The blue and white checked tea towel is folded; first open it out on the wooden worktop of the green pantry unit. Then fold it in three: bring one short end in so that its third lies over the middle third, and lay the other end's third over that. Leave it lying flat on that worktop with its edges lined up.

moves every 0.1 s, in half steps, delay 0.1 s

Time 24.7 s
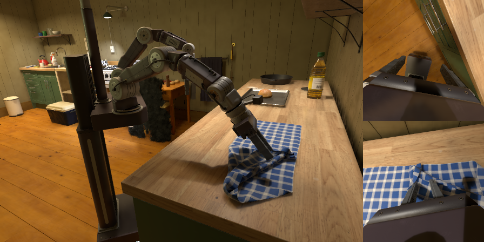C521 R570592408558579480468500405035e483515458 L510581567500600500528500404110e451492579

hold
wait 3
R497498501
hold
R497500501
hold
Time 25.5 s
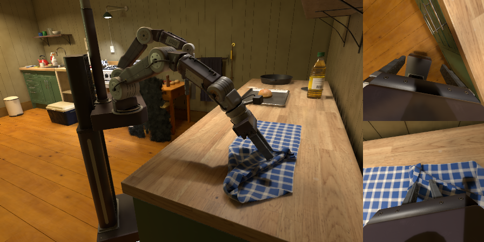C521 R570593408558579480468500405035e483516458 L510581567500600500528500404110e451492579

hold
R496498502500500500496
hold
hold
R497500501500500500496
hold
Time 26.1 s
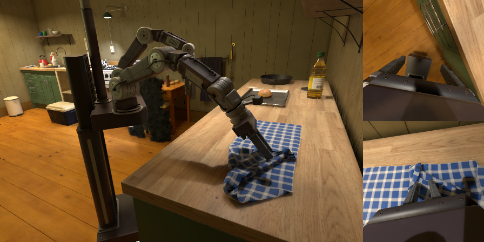C521 R570593408558579481468500405027e483516457 L510581567500600500528500404110e451492579

R497498501500500500496
hold
R499500502500500500496
hold
R497498501500500500496
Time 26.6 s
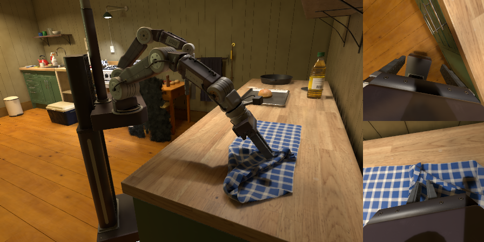C521 R570593408558579481468500405019e483516457 L510581567500600500528500404110e451492578

hold
R497500501498500499496
hold
R497498501500500500497
hold
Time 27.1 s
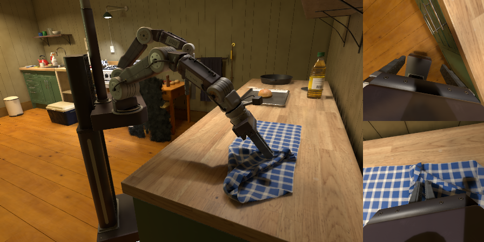C521 R570593408558579480468500405008e483516457 L510581567500600500528500404110e451492578

R497500501500500500497
hold
hold
hold
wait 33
R497484501500500500511
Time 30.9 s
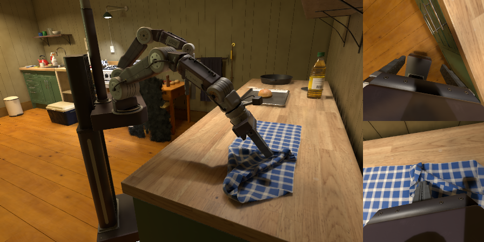C521 R570593408558579481468500405000e483516457 L510581567500600500528500404110e451492578

R497474501499502502520
R498478496501514503500
R495492492502524504521
R494498490502530504500
R494500490501532505509
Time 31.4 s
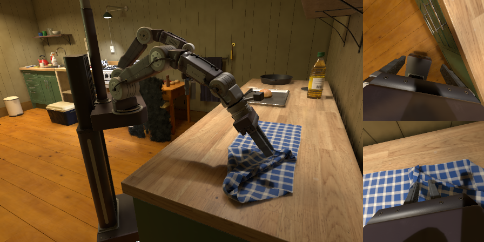C521 R569590406553581474454501411029e484515460 L510581567500600500528500404110e451492579

R493498489501532505500
R493498489502532504509
R493498489502532504500
R493498489501530505500
R494498494501520503500
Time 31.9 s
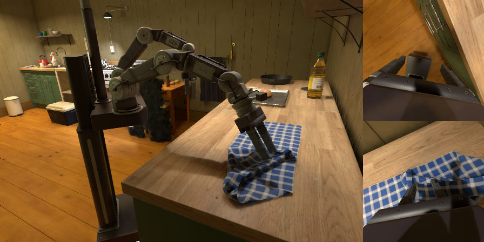C521 R568590403539584462431500428047e488520462 L510581567500600500528500404110e451492579

R496500500
R496506502
R496514502500500500500
R497512501
hold
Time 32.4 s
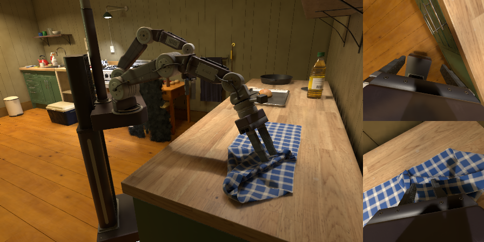C521 R568593402537584461428499430047e489522462 L510581567500600500528500404110e451492579

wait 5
R497500501
hold
R497500501
hold
R497502501500500500496
hold
hold
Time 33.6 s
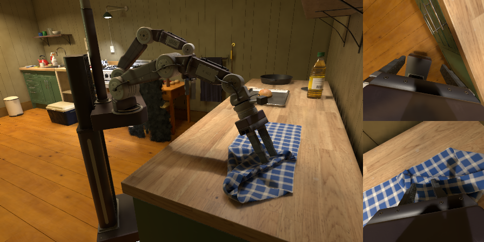C521 R568593402538584461428500430043e489522462 L510581567500600500528500404110e451492578

R497500501500500500496
hold
R497502501499500502496
hold
R496500502500500500496
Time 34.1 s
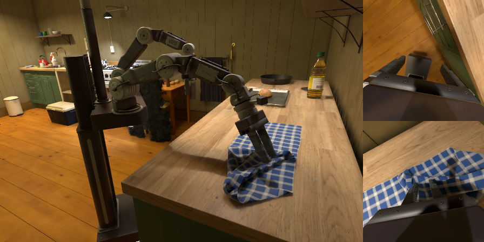C521 R568593402538584461428500430036e489522462 L510581567500600500528500404110e451492578

hold
R497502501500500500496
hold
R495500501499500502496
hold
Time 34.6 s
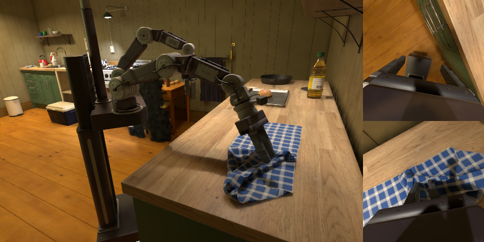C521 R568593402538584461429500430024e489521462 L510581567500600500528500404110e451492578

R497502501500500500496
hold
R496502500500500500496
hold
R497502501501502503496
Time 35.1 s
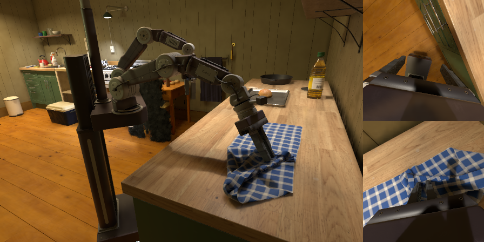C521 R568593402539584461429500430016e489521462 L510581567500600500528500404110e451492578

hold
R496502502500500500497
hold
R496502500500500500497
hold
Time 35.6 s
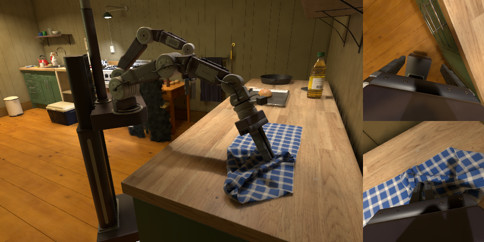C521 R568593402538584461428500430004e489522462 L510581567500600500528500404110e451492578

R496500502499500502497
R496502502
hold
hold
hold
R487486502502500501506
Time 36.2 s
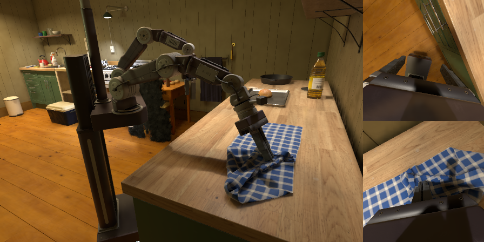C521 R568593402538584460428500430002e489522462 L510581567500600500528500404110e451492578

R478476501
R476468502
R477468503
R485478502
hold
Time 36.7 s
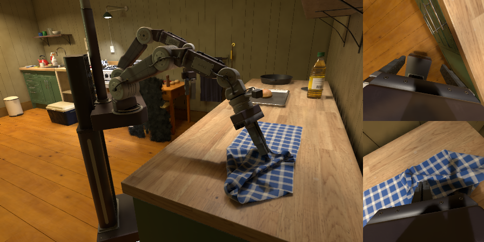C521 R563587402538584461428500430002e486514463 L510581567500600500528500404110e451492579

hold
hold
hold
R471466494498498499500
R444436485
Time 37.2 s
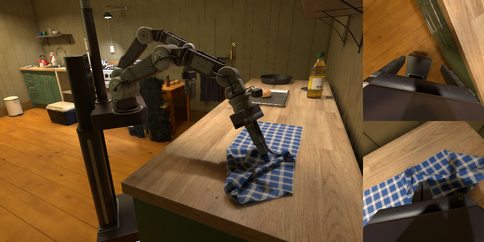C521 R562585402538584461429500430002e484511463 L510581567500600500528500404110e451492579

R430424481502496501500
R430428481502496501500
R429438479502496501500
R424446478501496503500
R418456477501494503500
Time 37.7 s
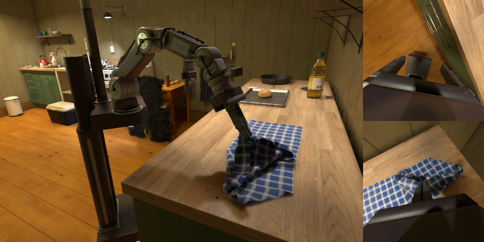C521 R543568396539584463431500427002e470496463 L510581567500600500528500404110e451492578

R411468477502494501500
R407480477502494501500
R406490479501494503500
R405496480501494503500
R402498481501494503500
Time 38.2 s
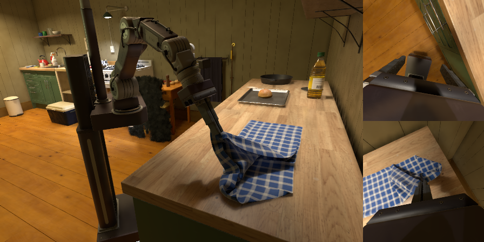C521 R519564390541585466436500423002e456488463 L510581567500600500528500404110e451492579

R403502484501494503500
R403508487502494504500
R407518489502494504500
R411528489
R416540492501496503500
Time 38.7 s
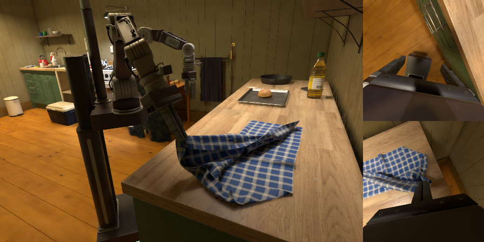C521 R494567386541586469440500420002e445486462 L510581567500600500528500404110e451492579

R420546494501494503500
R426550495499494502500
R432550497499496502500
R438548498
R443544498502498501500
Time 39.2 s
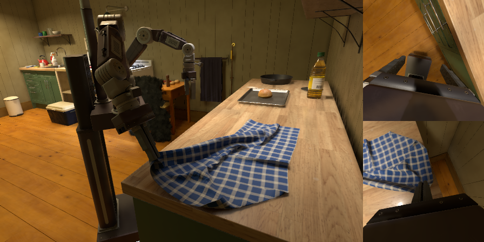C521 R475581384542586471443500418002e438488457 L510581567500600500528500404110e451492579

R447540499
R450538498499498502500
R452536499
R453534500500500500527
R471522501
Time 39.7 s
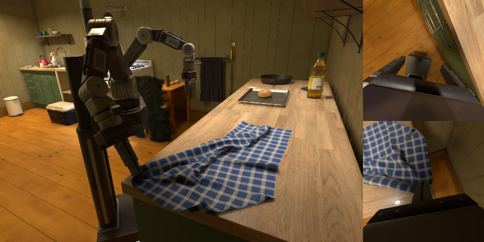C521 R462591383542586472444500417002e433492451 L510581567500600500528500404110e451492579

R490506501
hold
R501494503
R501476503
R504458505
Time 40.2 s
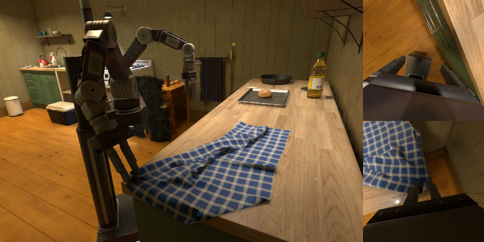C521 R461591383542586472444500417029e432491452 L510581567500600500528500404110e451492579

R513450510
R527450516500498500503
R545454522500494500500
R561456527500494500503
R573456530500494500500
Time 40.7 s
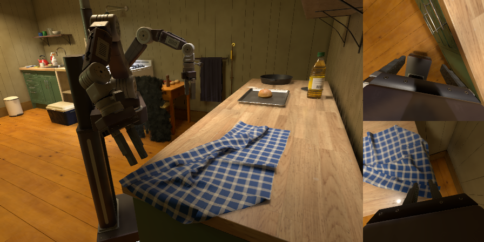C521 R470578387542586473446500416035e436486460 L510581567500600500528500404110e451492578

R577456532500492500500
R578460533500492500500
R580464534501494498504
R581470532501494498500
R584474531499494497500
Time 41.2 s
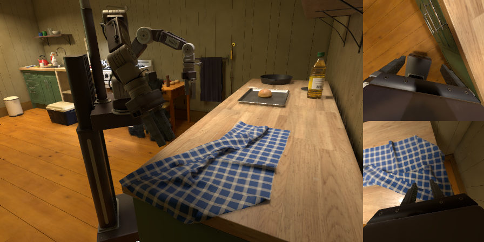C521 R492569396543587475451500413039e443483467 L510581567500600500528500404110e451492578

R587480531499494497500
R588486532499494497503
R588490532499494497500
R588490532498494496500
R588490532498494496500
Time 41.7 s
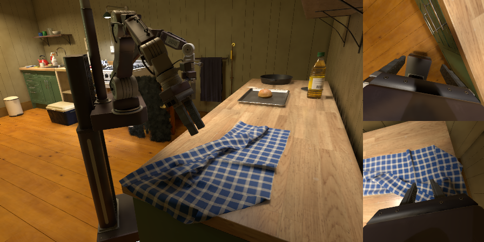C521 R516565404546586477456499410042e451484469 L510581567500600500528500404110e451492578

R588490532500494496504
R588490532500496496500
R580490529499496497500
R550494518499496497500
R516496507
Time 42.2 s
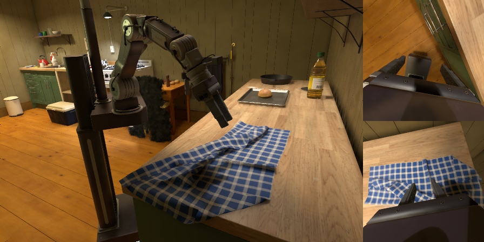C521 R537564411548585478459499409046e460487469 L510581567500600500528500404110e451492578

hold
hold
hold
hold
R524512530500510500500
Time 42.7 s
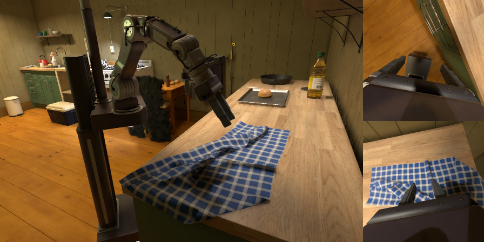C521 R537563411549585478459500409046e460487469 L510581567500600500528500404110e451492579

R549524559501520503500
R561530574501522503500
R561530574502522501500
R559530573503522502500
R559528570503522502500
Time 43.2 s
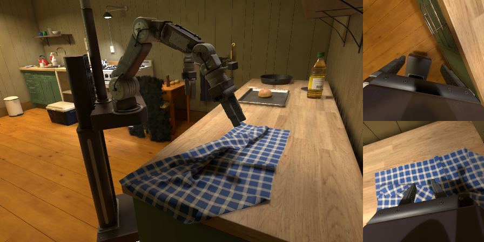C521 R552572428541586471443500418046e471490476 L510581567500600500528500404110e451492578

R557530569502524501500
R557530572502524501500
R559528573502522501500
R559530570502522501500
R551534563503524499500
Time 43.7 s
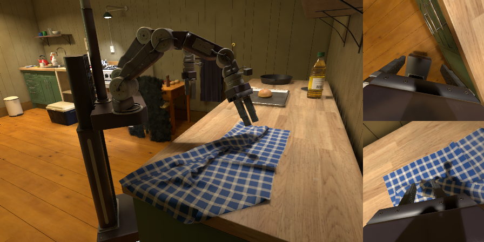C521 R568580447532588464427499432046e487502485 L510581567500600500528500404110e451492578

R543538556503522499500
R532544540502512501500
R520548526
R508536514501500498500
R500520504
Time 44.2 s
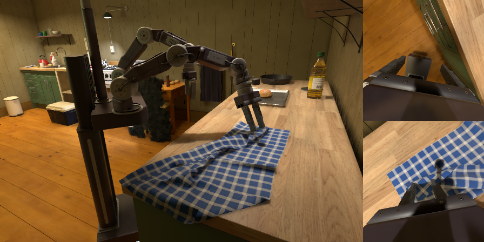C521 R577592456527588462420499440046e496516490 L510581567500600500528500404110e451492578

R497508501
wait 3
R497498501
hold
R497500501
hold
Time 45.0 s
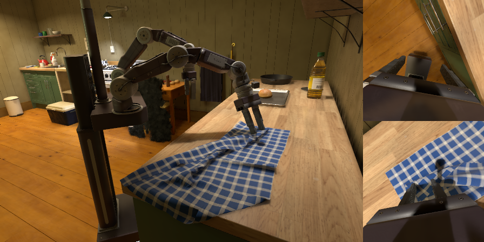C521 R577593456528588462420500440046e496516489 L510581567500600500528500404110e451492578

hold
R497498501500500500496
R497500501
R497500501500500500496
hold
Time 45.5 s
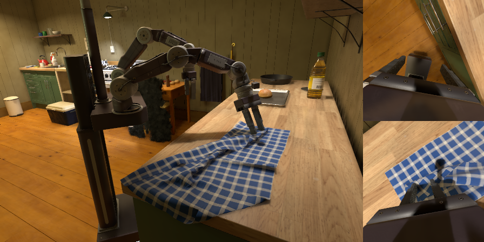C521 R576594456528588462420500440039e496516489 L510581567500600500528500404110e451492578

R498500503500500500496
hold
R499500502500500500496
hold
R497500501500500500496
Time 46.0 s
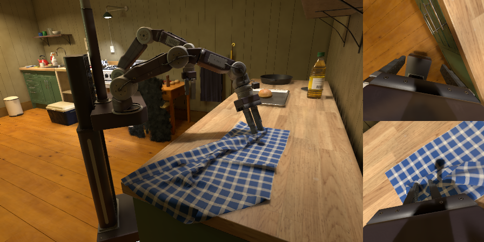C521 R577594456528588462420499440031e497517489 L510581567500600500528500404110e451492578

hold
R497500501501500498496
hold
R497500501500500500496
hold
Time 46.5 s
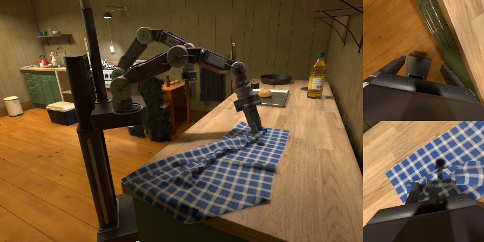C521 R576594456528588462420500440020e496516489 L510581567500600500528500404110e451492578

R499500502500500500496
hold
R497500501500500500496
hold
R497500501500500500497
